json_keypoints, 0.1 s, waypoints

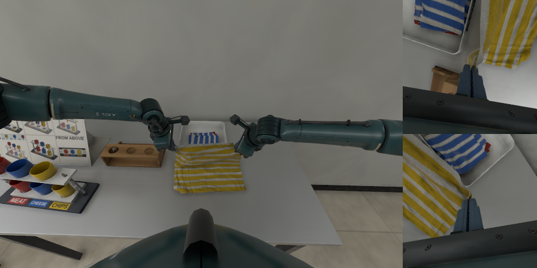R 521 -145 136, 50 17 -85, 79 -49 37, 2. L 517 114 133, 22 -15 -96, -98 -4 -22, 2. Base. Head 0 43. Camera 112 0 583, 73 0 -68, 0 -100 0
{"right": {"points": [460.9, -166.1, 238.2, 512.1, -140.2, 132.2, 529.1, -150.8, 140.1]}, "left": {"points": [490.9, 131.2, 248.9, 506.9, 113.4, 130.8, 528.1, 114.2, 135.5]}, "base": [0.0, 0.0, 0.000], "head": [-0.001, 0.750]}

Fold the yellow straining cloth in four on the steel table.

{"right": {"points": [435.5, -172.0, 225.7, 487.8, -146.3, 120.3, 504.1, -154.7, 128.2]}, "left": {"points": [458.1, 125.9, 239.3, 479.1, 108.3, 122.0, 498.4, 109.2, 127.1]}, "base": [0.1, 0.7, 0.000], "head": [0.003, 0.750]}
